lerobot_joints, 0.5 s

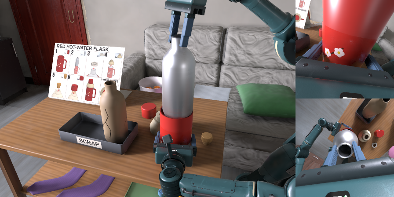R joints 127 9 -99 59 -62 95 -157, 526 -26 425, 17 9 -98, 47 -88 0, 41. L joints 51 14 -55 47 137 -75 79, 525 -31 90, -18 -98 -6, -98 18 -1, 105. Torso joints 341. Base. Camera 620 603 596, -1 -88 -48, -100 3 -4
{"right_j1.pos": 126.5, "right_j2.pos": 9.3, "right_j3.pos": -99.0, "right_j4.pos": 59.4, "right_j5.pos": -61.7, "right_j6.pos": 95.5, "right_j7.pos": -157.2, "right_grip.pos": 37, "left_j1.pos": 50.6, "left_j2.pos": 13.7, "left_j3.pos": -55.2, "left_j4.pos": 47.3, "left_j5.pos": 136.8, "left_j6.pos": -74.6, "left_j7.pos": 79.4, "left_grip.pos": 95, "t1.pos": 341.0, "forward.pos": 0.0, "left.pos": 0.0, "turn_left.pos": 0.0}

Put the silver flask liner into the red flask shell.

{"right_j1.pos": 125.6, "right_j2.pos": 10.5, "right_j3.pos": -99.2, "right_j4.pos": 62.4, "right_j5.pos": -62.4, "right_j6.pos": 94.0, "right_j7.pos": -156.0, "right_grip.pos": 29, "left_j1.pos": 50.5, "left_j2.pos": 13.7, "left_j3.pos": -55.2, "left_j4.pos": 47.4, "left_j5.pos": 136.7, "left_j6.pos": -74.5, "left_j7.pos": 79.4, "left_grip.pos": 87, "t1.pos": 341.1, "forward.pos": 0.0, "left.pos": 0.0, "turn_left.pos": 0.0}
